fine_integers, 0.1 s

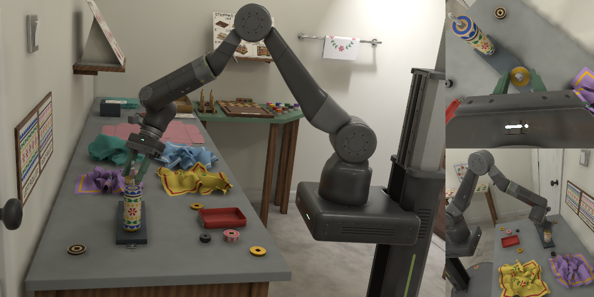R 688 -34 118, 32 44 -84, 81 -59 0, 43. Base. Camera 530 1231 592, -8 -96 -28, -100 6 8
68820,-3358,11843,-24886,-12620,-7304,4293,0,0,0

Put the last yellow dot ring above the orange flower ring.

68817,-3355,11854,-24888,-12623,-7309,6193,3,1,2
